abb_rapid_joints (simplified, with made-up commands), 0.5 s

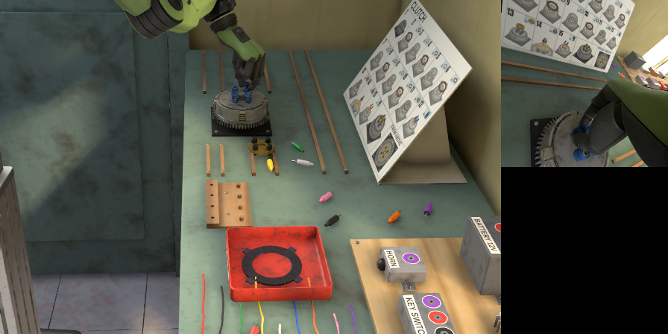R joints 12 35 68 -97 109, 378 -538 95, -2 1 -100, -53 -85 0, 4, tips 16 33 124, 16 59 125, 6 45 62, -11 43 55. Torso joints 918. Base. Camera -1152 -595 814, 85 2 -53, 5 -100 3
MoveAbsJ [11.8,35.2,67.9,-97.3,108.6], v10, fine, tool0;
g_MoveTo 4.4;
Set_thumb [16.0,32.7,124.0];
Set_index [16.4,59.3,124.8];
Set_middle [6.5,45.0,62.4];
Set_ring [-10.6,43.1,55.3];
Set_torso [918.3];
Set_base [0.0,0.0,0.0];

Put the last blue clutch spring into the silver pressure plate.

MoveAbsJ [11.6,34.8,66.4,-95.2,109.3], v20, fine, tool0;
g_MoveTo 0.0;
Set_thumb [16.3,41.4,121.0];
Set_index [17.7,49.9,121.8];
Set_middle [6.5,45.0,62.3];
Set_ring [-10.6,43.2,55.3];
Set_base [-0.2,0.0,0.0];
